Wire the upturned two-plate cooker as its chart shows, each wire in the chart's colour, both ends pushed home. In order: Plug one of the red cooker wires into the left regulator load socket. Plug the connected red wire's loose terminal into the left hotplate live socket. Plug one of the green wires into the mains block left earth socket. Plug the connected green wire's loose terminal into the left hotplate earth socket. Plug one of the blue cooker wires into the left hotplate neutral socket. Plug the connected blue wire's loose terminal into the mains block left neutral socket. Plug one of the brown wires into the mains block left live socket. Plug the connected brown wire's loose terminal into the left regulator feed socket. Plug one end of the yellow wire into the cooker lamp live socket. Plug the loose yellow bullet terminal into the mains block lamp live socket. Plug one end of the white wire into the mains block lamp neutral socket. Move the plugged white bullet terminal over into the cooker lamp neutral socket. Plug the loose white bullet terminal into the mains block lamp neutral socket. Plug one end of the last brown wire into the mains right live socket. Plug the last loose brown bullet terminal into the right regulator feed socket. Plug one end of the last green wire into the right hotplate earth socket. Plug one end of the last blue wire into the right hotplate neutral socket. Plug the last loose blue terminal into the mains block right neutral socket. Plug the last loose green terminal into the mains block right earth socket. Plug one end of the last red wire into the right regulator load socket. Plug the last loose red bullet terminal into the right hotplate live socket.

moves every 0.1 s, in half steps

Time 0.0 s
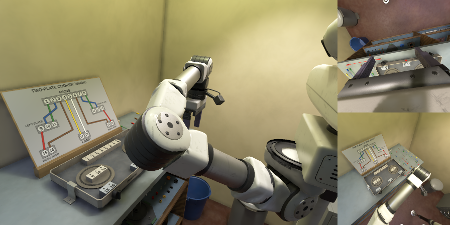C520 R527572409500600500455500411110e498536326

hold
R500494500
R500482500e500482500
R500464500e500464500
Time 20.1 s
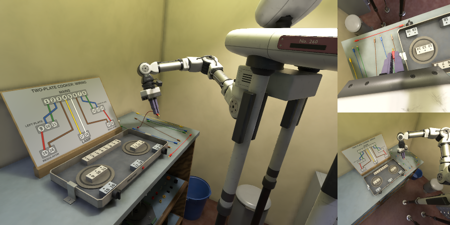C520 R491584486534591477447498415007e557523526

R450406443513498525500e478484486
R446412441513498525500e471484482
R442422434513500525500e458492477
R435432428513500527500e447490471
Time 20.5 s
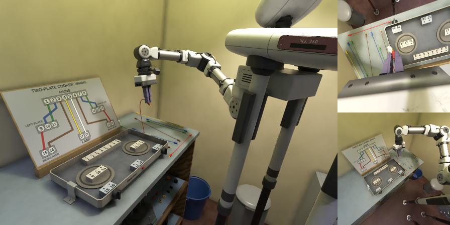C520 R480567474517598486449497414007e552520522

R430450419515500527500e436486461
R425466414515498527500e429494458
R424482410515498525500e426496451
R422494409513498525500e423508448
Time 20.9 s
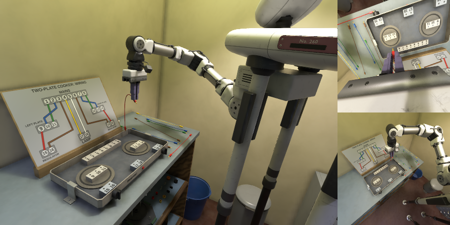C520 R465561457500600497450497413007e538518513

R427506406515500525500e423512444
R436516402515500527500e428512443
R447528398515500527500e432520444
R461538397515498527500e438520443
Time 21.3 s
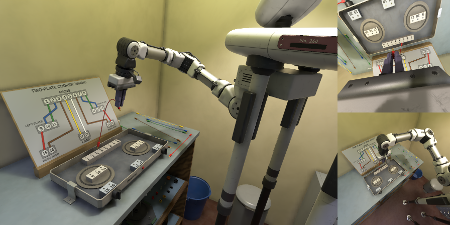C520 R453564437482598507451497413007e523521502

R478552396517498528500
R489560398517498528500
R503566401515498525500e448530441
R511570404513498525500e447538437
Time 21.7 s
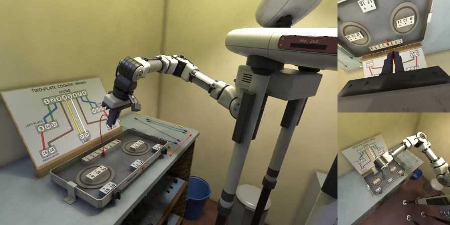C520 R451575419466592517452498412007e513524489

R515574405513500525500e451530427
R515574405513500525500e456516414
R517572405516498523500e458518404
R514572407516498523500e460524394
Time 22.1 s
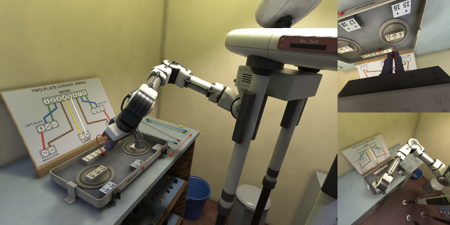C520 R455591398449582526453499412007e503529473

R515568415514498521500e468522394
R513562423511500518500e477514398
R510552439509500516500e486512416
R507548454506500511500
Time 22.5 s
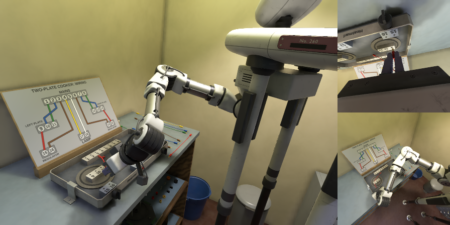C520 R457603384439572532453500412007e498533452

R503548474505498507500
R502546490
R500530498
R500512500
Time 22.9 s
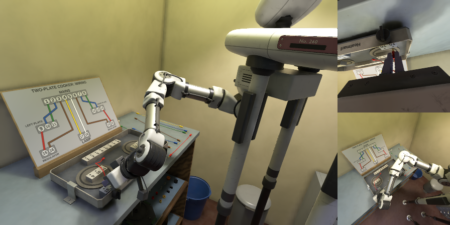C520 R457610381437571533454500411007e497538447

hold
hold
hold
hold
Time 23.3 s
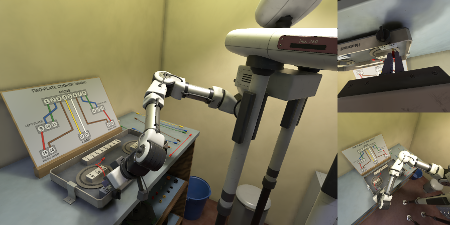C520 R457610381437571533454500411007e497538447

hold
hold
hold
hold
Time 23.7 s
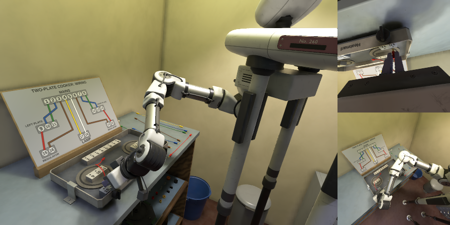C520 R457610381437571533454500411007e497538447

hold
R498502502
R493504503500502500500
R491506502
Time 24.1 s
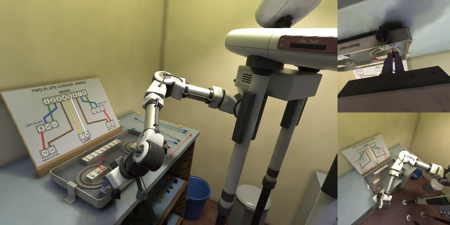C520 R456611382438571533453500412007e497539447

R491506502
R496508501502500500500
R498512502e500502492
R500514500
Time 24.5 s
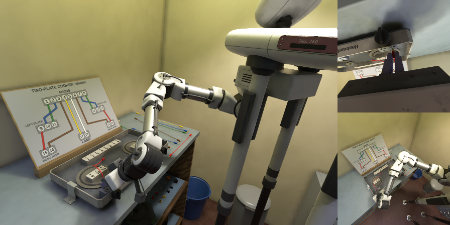C520 R455613382438570534453501412007e497540446

R500512500
R500514500
R500518500
R500520502
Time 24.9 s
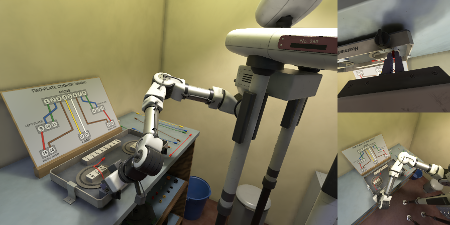C520 R456614382437569534453501412007e497540445

R500524502
R500526502
R500526502
R500530502
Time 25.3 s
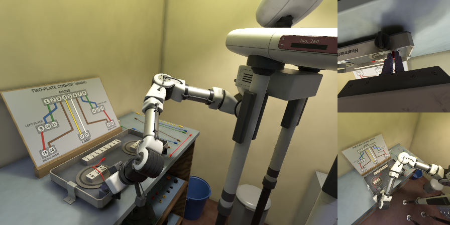C520 R456615382436568534453500412007e496541445

R498502500500500498500
R498502500499500496500
hold
hold
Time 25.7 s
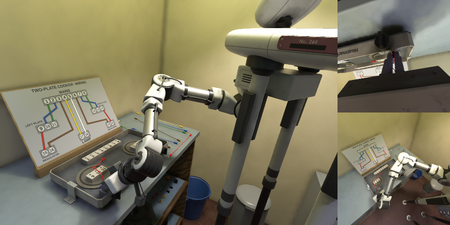C520 R455615382437569535453501412007e496542445

hold
hold
R500500500498498498500
R500498500
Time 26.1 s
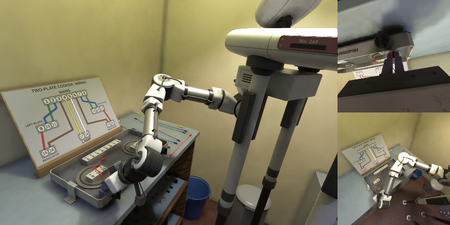C520 R455615382437570534454501411007e496542446

hold
hold
hold
hold
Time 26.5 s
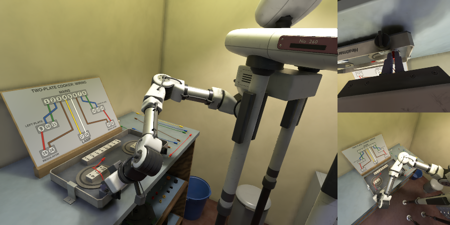C520 R455615382437570533454501411007e496541446

hold
hold
R500498500500500500510
R500498500500500500509
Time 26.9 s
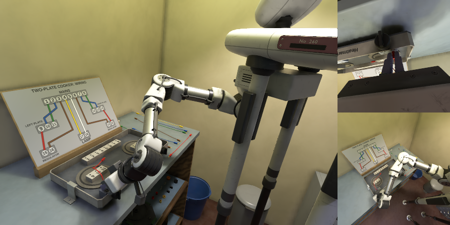C520 R455615382437571533454501411007e496541446

hold
hold
hold
hold
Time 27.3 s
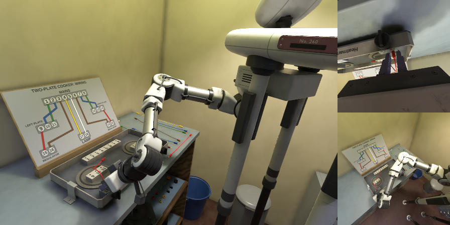C520 R455614382437570533454501411016e496541446

R504496499
R513478494503498496500
R520460490505496493500
R518452493513490488500e507462497
